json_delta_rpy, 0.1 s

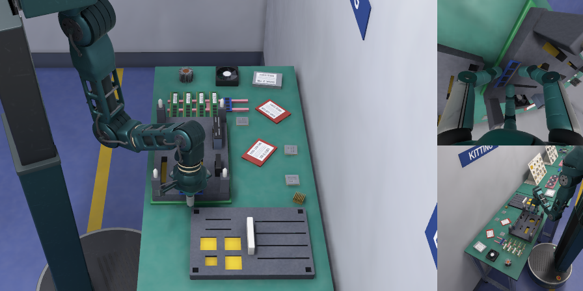R 255 -190 58, 16 40 -90, 34 84 43, 34, tips 0 -25 152, 22 13 152, -22 13 153. Base. Camera -128 -1233 1351, 29 64 -71, 92 -40 1

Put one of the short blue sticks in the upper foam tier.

{"arm": {"position": {"x": 0.6, "y": 1.6, "z": 0.9}, "rotation": {"roll": -3.3, "pitch": 1.4, "yaw": -0.1}}}
